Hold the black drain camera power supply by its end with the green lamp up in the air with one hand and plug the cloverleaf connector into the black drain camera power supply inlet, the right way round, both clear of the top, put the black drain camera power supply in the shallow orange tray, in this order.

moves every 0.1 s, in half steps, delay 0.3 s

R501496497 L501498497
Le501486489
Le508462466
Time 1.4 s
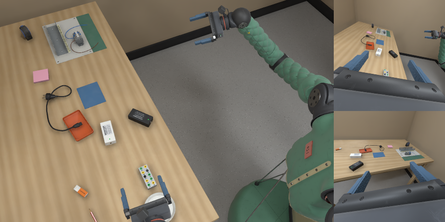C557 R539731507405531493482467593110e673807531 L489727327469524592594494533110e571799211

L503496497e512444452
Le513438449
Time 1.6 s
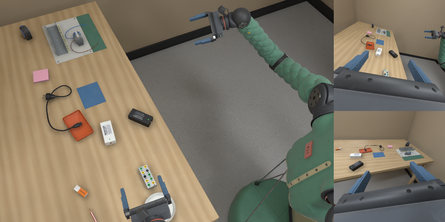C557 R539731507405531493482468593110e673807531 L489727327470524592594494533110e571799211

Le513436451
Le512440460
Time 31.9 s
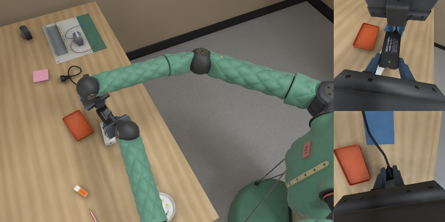C557 R437779436504596527580481557020e551740471 L450777413457567560581499559050e525758266

hold
hold
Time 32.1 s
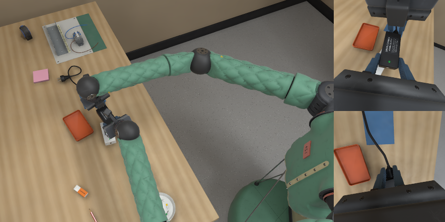C557 R437779436504596527580481557020e551740471 L450776413457567560581500559050e525758266

hold
hold
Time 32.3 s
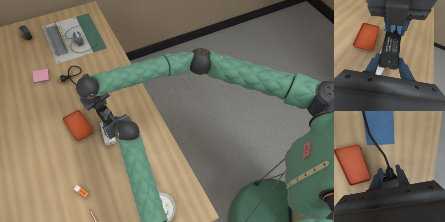C557 R436779436504596527580481557044e551740471 L450777413457567560581500559050e525758266

R504486499
R503468497
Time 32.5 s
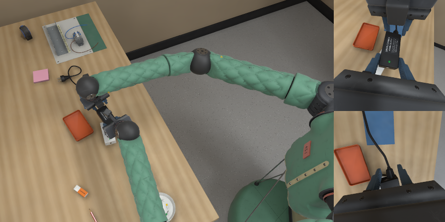C557 R436779436504596527580481557044e551740471 L450776413457567560581500559050e525758266

R504448494499500504500 L488496502501498502500
R507438496499498511500 L461498502501492502500
R509444503498494520500 L429502507501488502500
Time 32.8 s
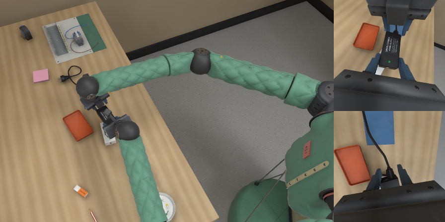C557 R436779436504596527580480557044e551740471 L450776413457567560581500559050e525758266

R511464509496492527500 L406506510501484502500
R513478515496490533500 L392516512501482502500
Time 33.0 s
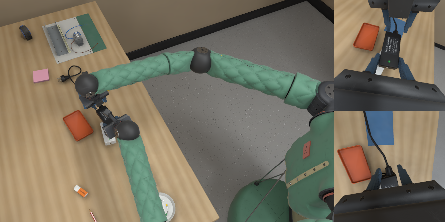C557 R436774435503596527580481557044e551737471 L449777413456567560580500559050e525758266

R516486516497490535500 L390524511501480502500
R515484514497490535500 L405528506501482502500e493504580
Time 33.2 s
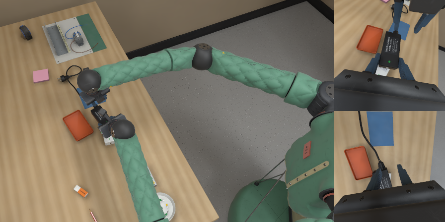C557 R437768435496596527580487559044e553735475 L442777414454567558578500563050e525757270

R516486511495490535500 L434526503501488502500
R518484511495490535500 L460516499501492502500
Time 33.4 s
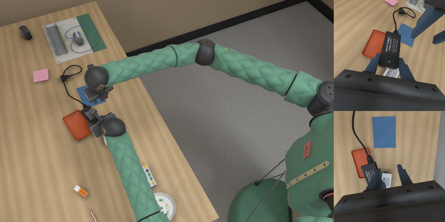C557 R438766437485596525579497562044e557736483 L431779415450567555574500567050e523757277

R518482511495490535500 L485506499
R516482510496490533500
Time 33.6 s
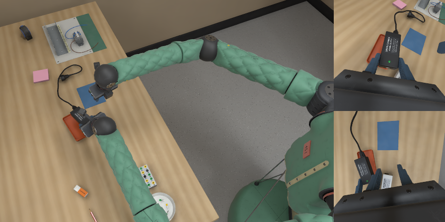C557 R439765438472593523576507565044e561738490 L420782416447567551569500572050e523757284

R516484511496490533500
R514484510495492531500
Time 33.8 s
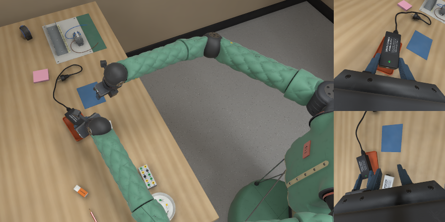C557 R441764440459589520572518567044e567740498 L415785416445567550567500574050e522757287

R513488508496494527500
R509490503497494518500 L501496497
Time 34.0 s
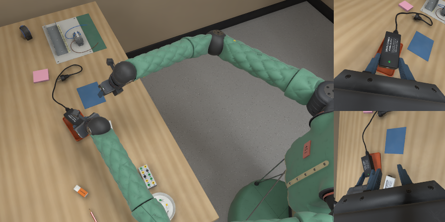C557 R443762441448584517567527569044e572743504 L415785416445567549567500575050e522757288

hold
hold
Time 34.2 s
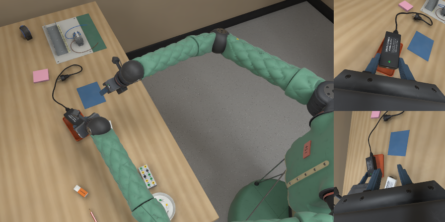C557 R444761442439578514561536570044e577745509 L415785416445567549567500574050e522757288

hold
L503516497
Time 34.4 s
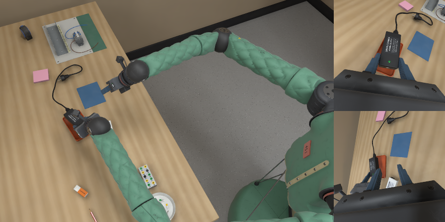C557 R445760443433573512557540571044e580747512 L415785416445567549567500575050e522757288

L503536497
L501546497502500499500
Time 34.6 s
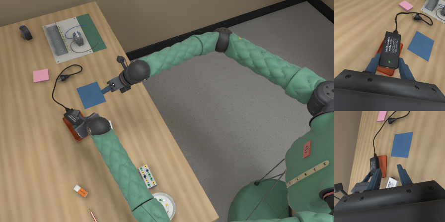C557 R445760443432573512557541572044e580747512 L415785416445567549567500575050e522757288

R501496497 L501536497
L503526497
